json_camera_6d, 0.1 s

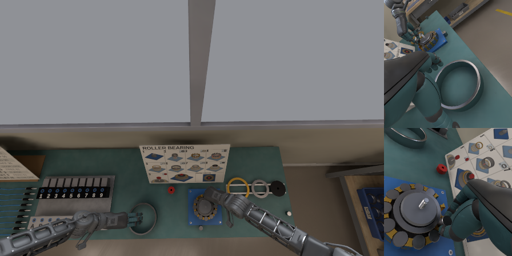R 94 361 901, -1 36 93, -89 -43 16, 9, tips 16 29 124, 16 61 125, 7 45 63, -10 44 56. L -321 446 827, 0 36 93, -100 1 -1, 96, tips 15 30 113, 21 -123 113, 4 -123 114, -13 -124 111. Base. Head 0 69. Camera 1030, 0 -36 -93
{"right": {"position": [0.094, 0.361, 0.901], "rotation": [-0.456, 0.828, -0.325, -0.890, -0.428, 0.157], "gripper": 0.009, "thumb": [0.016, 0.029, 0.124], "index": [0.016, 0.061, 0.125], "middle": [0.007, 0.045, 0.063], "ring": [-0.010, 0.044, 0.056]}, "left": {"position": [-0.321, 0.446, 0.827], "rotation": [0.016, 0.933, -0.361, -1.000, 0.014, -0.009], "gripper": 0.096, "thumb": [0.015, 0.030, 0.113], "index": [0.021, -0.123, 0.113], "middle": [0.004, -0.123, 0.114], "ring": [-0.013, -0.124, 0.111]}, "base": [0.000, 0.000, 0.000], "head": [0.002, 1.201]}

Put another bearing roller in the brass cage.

{"right": {"position": [0.094, 0.362, 0.904], "rotation": [-0.456, 0.828, -0.326, -0.890, -0.428, 0.158], "gripper": 0.011, "thumb": [0.016, 0.026, 0.124], "index": [0.017, 0.063, 0.125], "middle": [0.007, 0.045, 0.063], "ring": [-0.010, 0.044, 0.056]}, "left": {"position": [-0.321, 0.446, 0.827], "rotation": [0.016, 0.932, -0.361, -1.000, 0.014, -0.009], "gripper": 0.096, "thumb": [0.015, 0.030, 0.113], "index": [0.021, -0.123, 0.112], "middle": [0.004, -0.123, 0.114], "ring": [-0.013, -0.124, 0.111]}, "base": [0.000, 0.000, 0.000], "head": [0.002, 1.201]}
